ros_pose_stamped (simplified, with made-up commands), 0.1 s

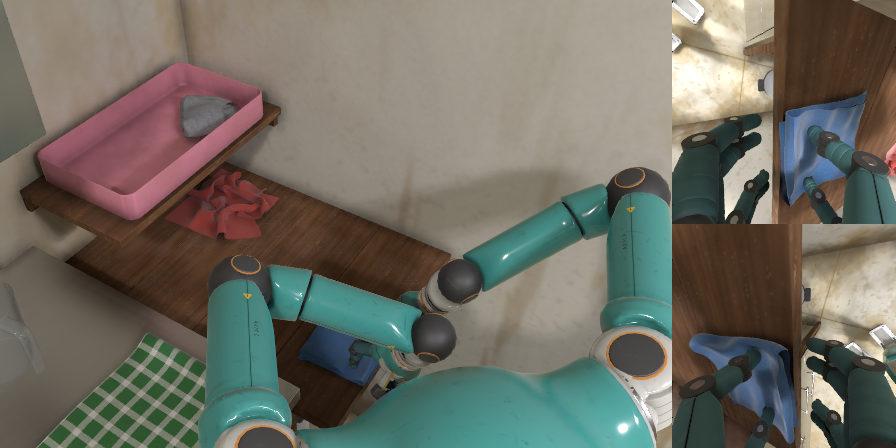R 433 -75 824, 30 35 -89, -66 -60 -45, 49, tips 0 -34 145, 12 33 147, -12 33 147. L 364 -12 823, 40 24 -88, 65 60 46, 50, tips 0 34 145, 12 -32 146, -12 -33 146. Base. Camera -285 261 1848, 70 -22 -68, -29 -96 2
right_pose: {position: {x: 0.4329, y: -0.0747, z: 0.8236}, orientation: {x: -0.892, y: 0.387, z: -0.070, w: 0.224}}
right_gripper: {position: 0.0494}
right_thumb: {thumb_x: 0.0000, thumb_y: -0.0340, thumb_z: 0.1453}
right_index: {index_x: 0.0115, index_y: 0.0325, index_z: 0.1468}
right_middle: {middle_x: -0.0115, middle_y: 0.0325, middle_z: 0.1465}
left_pose: {position: {x: 0.3640, y: -0.0122, z: 0.8229}, orientation: {x: 0.401, y: 0.884, z: 0.200, w: 0.135}}
left_gripper: {position: 0.0499}
left_thumb: {thumb_x: 0.0000, thumb_y: 0.0344, thumb_z: 0.1454}
left_index: {index_x: 0.0115, index_y: -0.0324, index_z: 0.1464}
left_middle: {middle_x: -0.0115, middle_y: -0.0328, middle_z: 0.1464}
base: {forward: 0.0000, left: 0.0000, turn_left: 0.000}

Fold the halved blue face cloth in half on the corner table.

right_pose: {position: {x: 0.4329, y: -0.0747, z: 0.8227}, orientation: {x: -0.892, y: 0.387, z: -0.070, w: 0.224}}
right_gripper: {position: 0.0500}
right_thumb: {thumb_x: 0.0000, thumb_y: -0.0343, thumb_z: 0.1453}
right_index: {index_x: 0.0115, index_y: 0.0328, index_z: 0.1468}
right_middle: {middle_x: -0.0115, middle_y: 0.0328, middle_z: 0.1465}
left_pose: {position: {x: 0.3640, y: -0.0122, z: 0.8224}, orientation: {x: 0.401, y: 0.884, z: 0.200, w: 0.135}}
left_gripper: {position: 0.0503}
left_thumb: {thumb_x: 0.0000, thumb_y: 0.0346, thumb_z: 0.1455}
left_index: {index_x: 0.0115, index_y: -0.0327, index_z: 0.1464}
left_middle: {middle_x: -0.0115, middle_y: -0.0331, middle_z: 0.1465}
base: {forward: 0.0002, left: 0.0000, turn_left: 0.000}
